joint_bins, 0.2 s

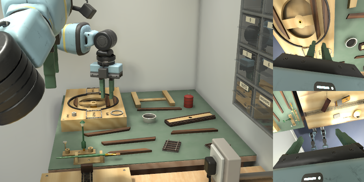R joints 135 25 -67 103 -69 115 -95, 421 -95 1118, 0 0 -100, 0 -100 0, 110. L joints 122 55 -93 80 91 -89 -90, 577 410 893, 0 0 -100, 91 -41 0, 21. Torso joints 367. Base. Camera 479 -835 1316, 16 94 -31, 99 -17 0

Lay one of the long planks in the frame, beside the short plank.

128 128 128 128 128 128 128 255 129 123 131 139 128 124 114 49 128 128 128 128
